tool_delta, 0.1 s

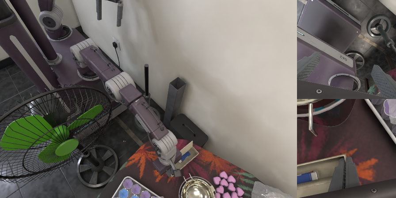R 91 835 160, 14 97 -19, -80 0 -60, 2. L -205 541 839, -16 94 -30, 88 0 -47, 110. Camera 869, 0 84 55, 100 0 0

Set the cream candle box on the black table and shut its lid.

R500500504500500500499 L500500500
